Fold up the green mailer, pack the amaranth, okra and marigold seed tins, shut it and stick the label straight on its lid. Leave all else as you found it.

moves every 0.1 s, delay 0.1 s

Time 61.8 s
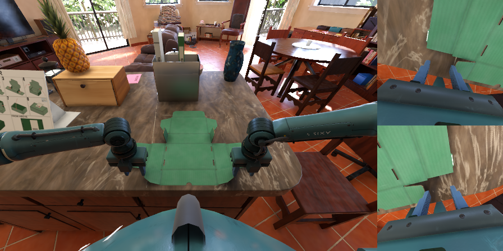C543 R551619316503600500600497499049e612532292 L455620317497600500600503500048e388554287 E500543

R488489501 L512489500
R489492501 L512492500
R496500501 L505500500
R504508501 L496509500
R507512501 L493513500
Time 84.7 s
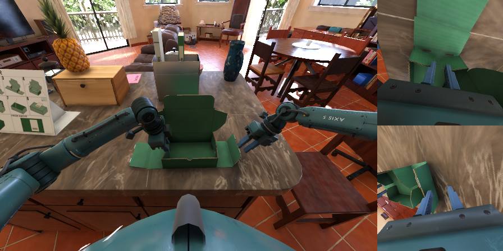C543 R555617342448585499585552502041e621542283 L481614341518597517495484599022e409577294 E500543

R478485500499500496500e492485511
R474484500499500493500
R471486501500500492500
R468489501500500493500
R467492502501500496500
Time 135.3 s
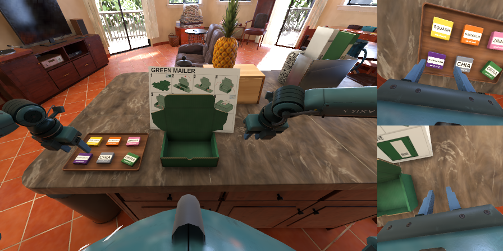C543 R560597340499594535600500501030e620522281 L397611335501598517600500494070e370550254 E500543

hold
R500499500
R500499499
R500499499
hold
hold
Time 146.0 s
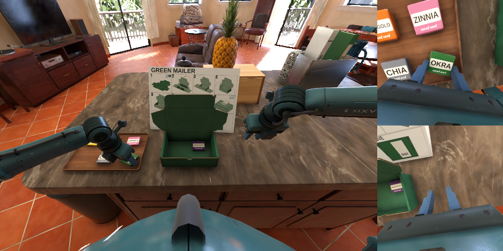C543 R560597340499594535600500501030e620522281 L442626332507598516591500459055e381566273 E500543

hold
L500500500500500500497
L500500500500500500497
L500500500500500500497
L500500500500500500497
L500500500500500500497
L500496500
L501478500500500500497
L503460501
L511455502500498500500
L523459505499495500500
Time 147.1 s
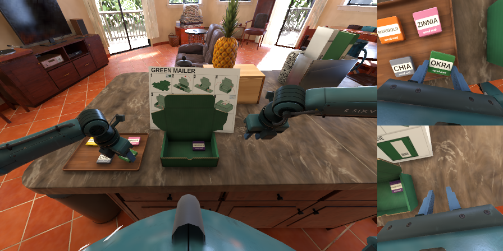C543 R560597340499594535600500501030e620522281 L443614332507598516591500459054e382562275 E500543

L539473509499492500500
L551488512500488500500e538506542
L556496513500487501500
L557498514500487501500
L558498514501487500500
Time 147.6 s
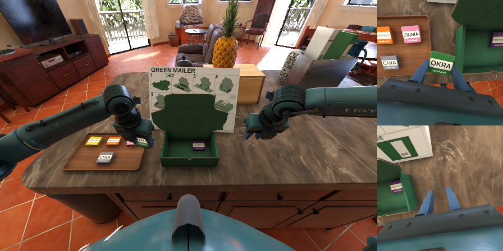C543 R560597340499594535600500501030e620522281 L465603337504599516597500475054e397564292 E500543

L557500513501487499500
L550507513500489500500
L540515514500491500500
L522526511501494499500
L504534508501498499500
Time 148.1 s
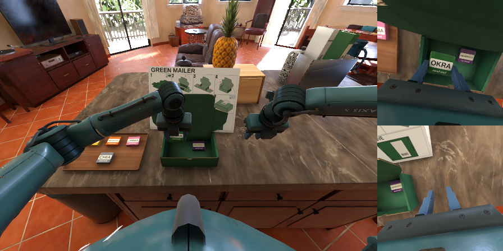C543 R560597340499594535600500501030e620522281 L494606344500599517600501498054e425567306 E500543

L495536507e497511494
L494534506e496509494
L497527504
L499517501
L499508500
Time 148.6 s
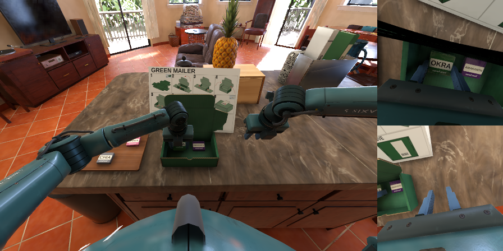C543 R560597340499594535600500501030e620522281 L494625347500599517600500499054e427574303 E500543

hold
hold
hold
L500501500500500500511
hold
hold
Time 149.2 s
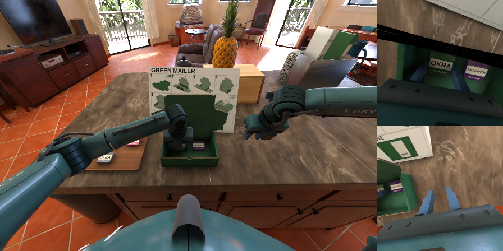C543 R560597340499594535600500501030e620522281 L494626347500599517600500499061e426575303 E500543

hold
L502488498
L505469495
L505456493500500500505
L503453493
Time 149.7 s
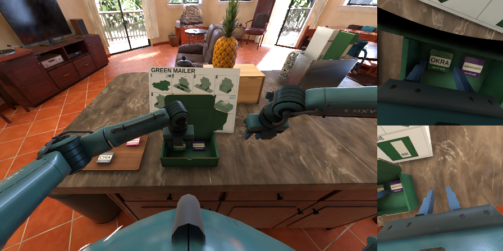C543 R560597340499594535600500501030e620522281 L495617346500598517600500499066e427571305 E500543

L488464497
L464482503
L446497508e457494487
L442504509500501500500e455495482
L442505510e459495480
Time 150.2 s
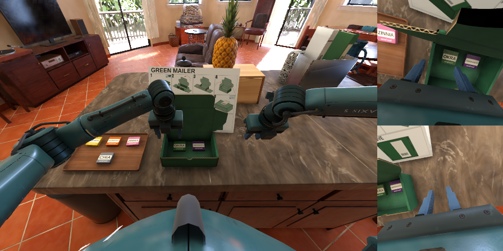C543 R560597340499594535600500501030e620522280 L478605347500598518600500499070e411565301 E500543

L443506509
L443507509
L443506510
L443506510500501500500
L442506510
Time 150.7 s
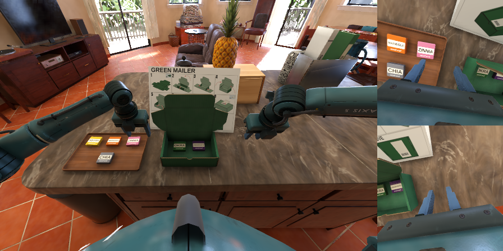C543 R560597340499594535600500501030e620522280 L450608352500598518600500498070e395564291 E500543

L443506510
L443505510
L456504508
L479502504
hold
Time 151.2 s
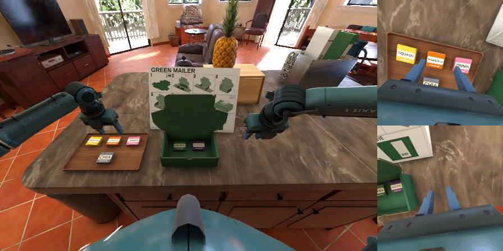C543 R561597340499594535600500501030e620522281 L419611358501599517600500497070e385561281 E500543

hold
hold
hold
L499517496500499500500
L498534494500498500500e498507493
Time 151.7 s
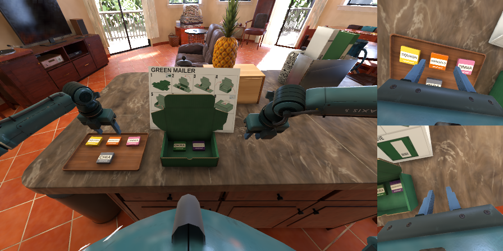C543 R560597340499594535600500501030e620522281 L418612358500598517600500497070e385561281 E500543

L498534497500498500500
L499524501
L501513502
L500504501
hold
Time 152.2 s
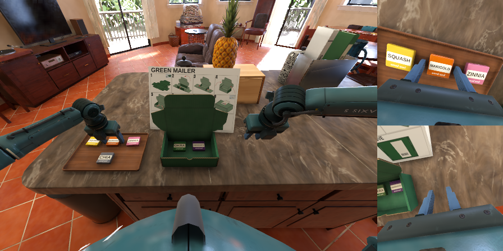C543 R560597340499594535600500501030e620522281 L418626357500599517600500499070e385565279 E500543

L500500500500500500497
L500500500
L500500500500500500497
hold
L500500500500500500497
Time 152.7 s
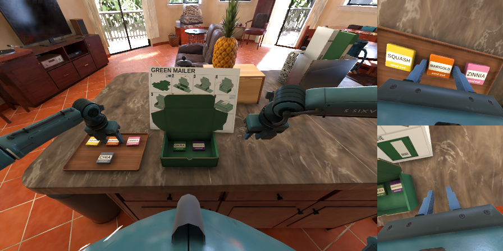C543 R560597340499594535600500501030e620522281 L418626357500599517600500499065e385565279 E500543

hold
L500500500500500500497
hold
L500499500500500500497
hold
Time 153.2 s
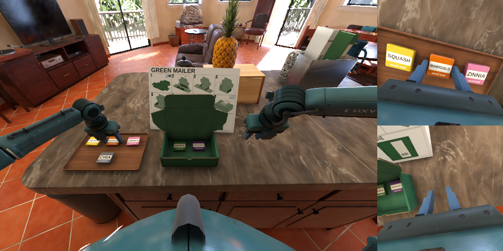C543 R560597340499594535600500501030e620522281 L418626357500599517600500499056e385565279 E500543

L500500500500500500497
hold
L500500500500500500497
hold
L500500500500500500497
L500500500500500500497
L500500500500500500497
L500500500500500500497
hold
L500497500
L500478500
L503459499
L513454498
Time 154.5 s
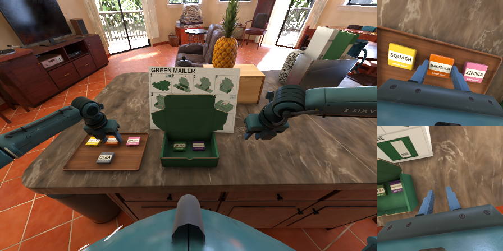C543 R560597340499594535600500501030e620522280 L418621357500599517600500499054e385564279 E500543

L527459496
L543474495
L555489493500500500497
L560497492e523503524
L561499492
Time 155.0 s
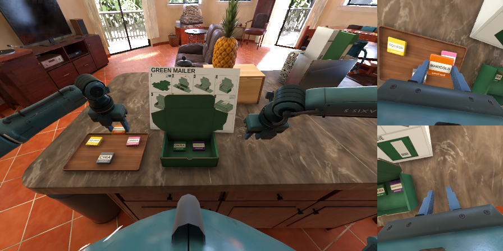C543 R560597340499594535600500501030e620522281 L436604354500598518600500500054e389561286 E500543

L561499492
L561500492
L560499493
L560500493499501500500
L560500492
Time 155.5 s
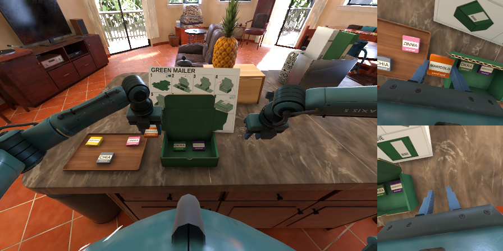C543 R560597340499594535600500501030e620522281 L470603350500598518600500500054e407564299 E500543

L557503493
L539516498e531504509
L520529504
L504535507
L496535508
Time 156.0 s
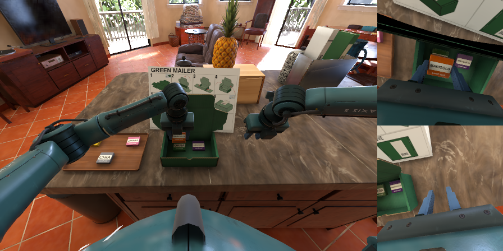C543 R560597340499594535600500501030e620522281 L495611348500599517600500499054e427569306 E500543

L496527505
L499518501
L500509500
hold
hold
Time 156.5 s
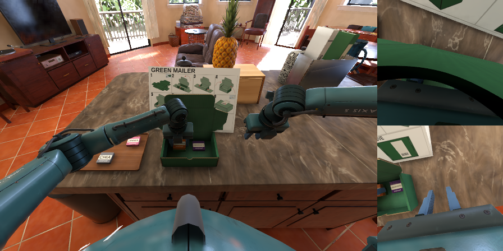C543 R560597340499594535600500501030e620522281 L494622350500599517600500499054e427572304 E500543

L500500500
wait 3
R483502502 L500500500500500500511
R465503503500501500500 L501497500
R458504504501501499500 L503480497
R459504504 L505462492501499500465
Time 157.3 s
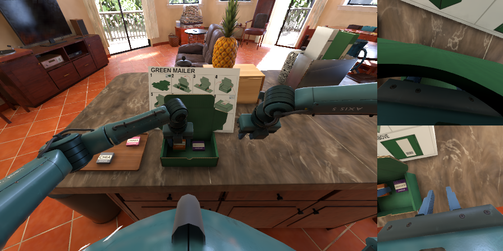C543 R551598341500594535600500500030e611521290 L494620349500599517600500499065e427571305 E500543

R461504503501501500500e467496526 L498457489504500500500
R462505504502501500500 L485462489507500500500
R469510506505500500500 L467477491511500500500
R479516508508500500500 L458493494514500500500
R490521508511500500500 L468511500516500501500
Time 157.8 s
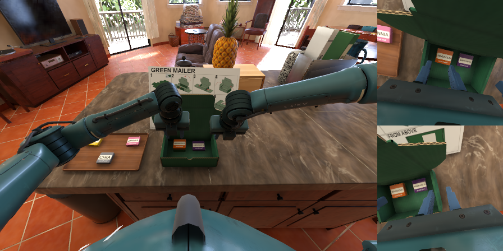C543 R531602344501592540600499499030e596523302 L485602344501595531600500499033e413567301 E500543

R497523508512500500500 L483522507517500501500
R500523509512499501500 L494527510516500500500
R501523509512499500500 L498529511515500500500e493512489
R501523508512500500500 L500530511515500500500
R500520508512500500500 L500527510514500500500
